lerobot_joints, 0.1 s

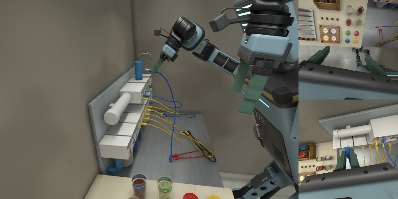R joints 141 16 -81 80 81 -93 60, 590 -50 532, 61 3 -80, 7 -100 1, 13. L joints 19 128 44 104 -45 102 -151, 355 331 561, 13 -2 -99, -17 -99 0, 110. Torso joints 432. Base. Camera 496 687 693, 15 -91 -38, -99 -15 -3
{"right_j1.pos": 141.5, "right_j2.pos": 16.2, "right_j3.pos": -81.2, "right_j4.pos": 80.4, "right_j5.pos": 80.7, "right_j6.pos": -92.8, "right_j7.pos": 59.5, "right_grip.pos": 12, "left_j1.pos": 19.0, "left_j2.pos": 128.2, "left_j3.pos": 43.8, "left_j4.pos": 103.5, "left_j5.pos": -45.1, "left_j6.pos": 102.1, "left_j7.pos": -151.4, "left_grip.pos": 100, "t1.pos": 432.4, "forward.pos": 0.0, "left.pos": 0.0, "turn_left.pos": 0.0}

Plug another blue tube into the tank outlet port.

{"right_j1.pos": 141.5, "right_j2.pos": 16.2, "right_j3.pos": -81.2, "right_j4.pos": 80.3, "right_j5.pos": 80.7, "right_j6.pos": -92.9, "right_j7.pos": 59.5, "right_grip.pos": 0, "left_j1.pos": 19.0, "left_j2.pos": 128.2, "left_j3.pos": 43.8, "left_j4.pos": 103.5, "left_j5.pos": -45.1, "left_j6.pos": 102.1, "left_j7.pos": -151.4, "left_grip.pos": 100, "t1.pos": 432.4, "forward.pos": 0.1, "left.pos": 0.0, "turn_left.pos": 0.0}
